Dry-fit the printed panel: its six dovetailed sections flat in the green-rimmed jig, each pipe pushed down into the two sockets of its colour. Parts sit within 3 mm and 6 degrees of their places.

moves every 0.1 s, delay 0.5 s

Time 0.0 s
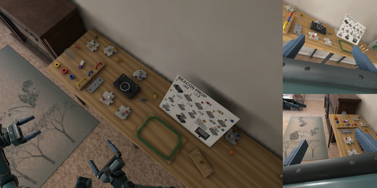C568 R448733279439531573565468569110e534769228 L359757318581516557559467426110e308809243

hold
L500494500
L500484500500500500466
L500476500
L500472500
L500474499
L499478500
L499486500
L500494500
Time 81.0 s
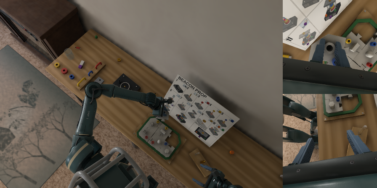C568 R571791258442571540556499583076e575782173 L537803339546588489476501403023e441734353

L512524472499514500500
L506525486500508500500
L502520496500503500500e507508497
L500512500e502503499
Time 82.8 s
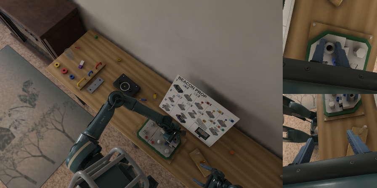C568 R571792258442571540556499583076e575783173 L551818305537588470437500422023e463746346

L499503501
L500503501
L500504500
L500504500
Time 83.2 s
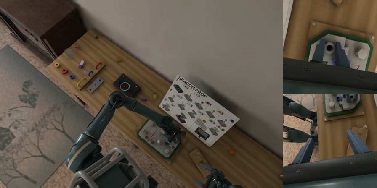C568 R571792258442571540556499583076e575783173 L551820305537588470437500423023e464747346

L500504500
L500504500
L500504500
hold
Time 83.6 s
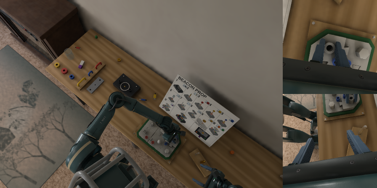C568 R571792258442571540556499583076e575783173 L551822305537588470437500422023e464748346

L500500500
hold
hold
hold
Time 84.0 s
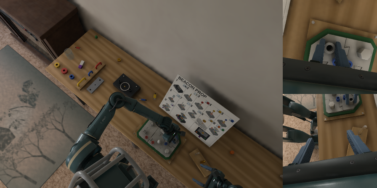C568 R571792258442571540556499583076e575783173 L551823305537588470437500423023e464749346

hold
hold
L500500500500500500511
hold
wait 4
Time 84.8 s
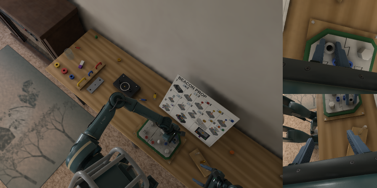C568 R571792258442571540556499583076e575783173 L551824305537588470437500422023e464749346

L498488502
L494477505500500500540
L487471511499497499540
L479474516499493499539
L469480525499489498500
L461490531499488498500
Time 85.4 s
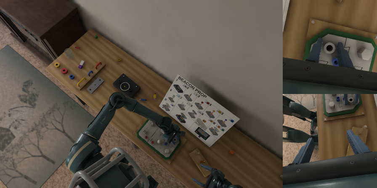C568 R571792258442571540556499583076e575783173 L551823305537588470437500423034e463748346

L456496535498487498500
L455497536498486498500e443493510
L455496536499486498500
L456496535499487498500
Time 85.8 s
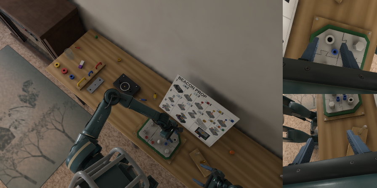C568 R571792258442571540556499583076e575783173 L544812310540587472442500418060e451741351

L456497535499487498500
L455497536499487498500
L455497536499487498500e443505488
L455498535499487498500
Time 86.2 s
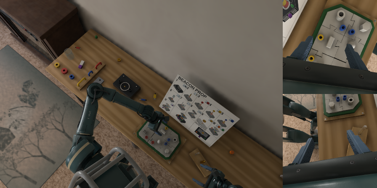C568 R571791258442571540556499583076e575782173 L526810325548585479460500409076e427738356

L457497535500487498500
L456498535500487498500
L455498536500486498500
L455498537500486498500
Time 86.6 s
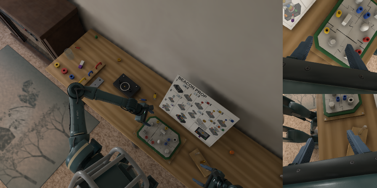C568 R571792258442571540556499583076e575783173 L507808341554583488478500402076e402741353

L454499537500486498500
L455499536500487498500
L455500536500487498500
L455500537500487498500
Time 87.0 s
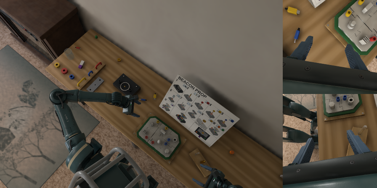C568 R571791258442571540556499583076e575783173 L488807356558581498497500400076e381747344

L455500536501487498500
L454501537501486498500
L454501537501486497500e489512482
L455501536501487497500
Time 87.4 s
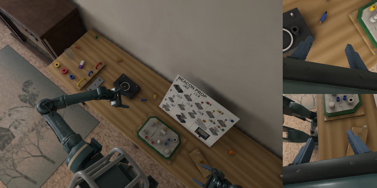C568 R571792258442571540556499583076e575783173 L469806371560579510517500401076e367754332

L454501537501486498500
L454502536501486498500
L454502537502486498500
L454502537502487498500e499502498
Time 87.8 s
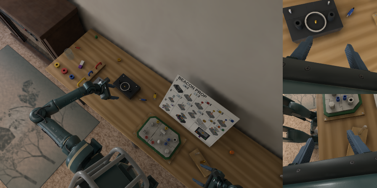C568 R571791258442571540556499583076e575783173 L449806387559577523536500407076e360758324

L455501537501487498500e501502501
L454502537501486498500e503500505
L456504536502486499500e504497507
L460507534502488499500e506495509
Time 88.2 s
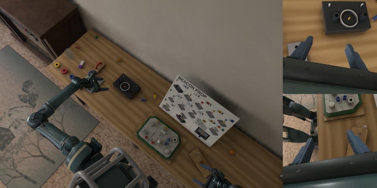C568 R571792258442571540556499583076e575783173 L430807402556574536554499416076e358760320

L476514524501491499500
L493518514501494500500
L502514505
hold
